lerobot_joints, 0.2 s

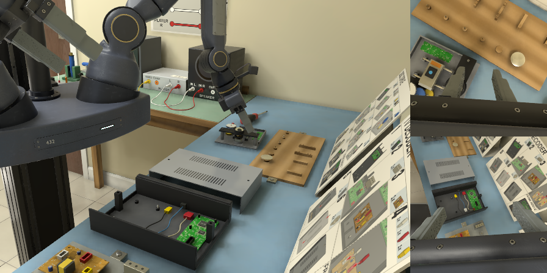R joints -17 5 -23 114 37 54 56, 415 -130 363, 24 70 -67, 95 -3 31, 110. L joints 56 30 6 134 16 -31 151, 303 465 83, 37 36 -86, 69 -72 0, 45. Torso joints 577. Base. Camera 883 -364 454, -62 68 -38, 73 69 4
{"right_j1.pos": -16.5, "right_j2.pos": 5.4, "right_j3.pos": -22.5, "right_j4.pos": 114.2, "right_j5.pos": 36.7, "right_j6.pos": 54.2, "right_j7.pos": 55.8, "right_grip.pos": 100, "left_j1.pos": 55.8, "left_j2.pos": 29.7, "left_j3.pos": 5.5, "left_j4.pos": 134.1, "left_j5.pos": 15.7, "left_j6.pos": -31.4, "left_j7.pos": 150.5, "left_grip.pos": 41, "t1.pos": 577.0, "forward.pos": 0.0, "left.pos": 0.0, "turn_left.pos": 0.0}

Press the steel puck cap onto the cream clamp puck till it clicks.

{"right_j1.pos": -16.5, "right_j2.pos": 5.4, "right_j3.pos": -22.5, "right_j4.pos": 114.2, "right_j5.pos": 36.7, "right_j6.pos": 54.2, "right_j7.pos": 55.8, "right_grip.pos": 100, "left_j1.pos": 45.3, "left_j2.pos": 32.1, "left_j3.pos": 4.1, "left_j4.pos": 129.5, "left_j5.pos": 25.6, "left_j6.pos": -29.4, "left_j7.pos": 144.5, "left_grip.pos": 41, "t1.pos": 577.0, "forward.pos": 0.0, "left.pos": 0.0, "turn_left.pos": 0.0}
